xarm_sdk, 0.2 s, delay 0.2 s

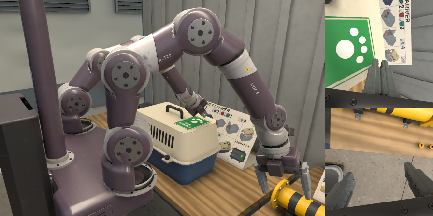R 409 -405 351, 25 -22 -94, 27 -92 29, 94. L 675 148 340, 74 13 -65, 66 -29 69, 5. Base. Camera -185 -645 780, 57 75 -33, 80 -60 0
right.set_servo_cartesian([408.8, -405.0, 350.7, 163.0, -9.7, 19.6])
right.set_gripper_position(850)
left.set_servo_cartesian([675.0, 147.9, 340.2, 133.4, -17.8, 84.0])
left.set_gripper_position(43)
base.move(0.0, 0.0, 0.0)

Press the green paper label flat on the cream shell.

right.set_servo_cartesian([408.8, -404.9, 350.6, 163.1, -9.7, 19.6])
left.set_servo_cartesian([701.9, 147.9, 312.5, 133.9, -19.6, 81.8])
left.set_gripper_position(67)
base.move(0.0, -0.1, 0.0)
